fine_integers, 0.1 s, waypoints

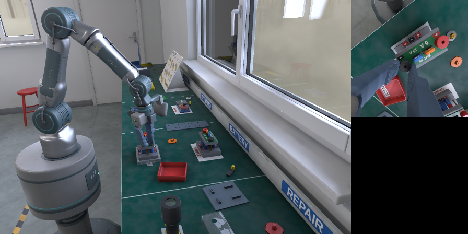R 459 -36 98, 6 4 -100, 59 80 6, 24. Base. Camera 647 -1026 629, -7 92 -39, 100 5 -5
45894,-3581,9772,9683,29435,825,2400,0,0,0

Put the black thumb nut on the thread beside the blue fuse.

45844,-3570,9753,9692,29453,827,1379,20,-63,4
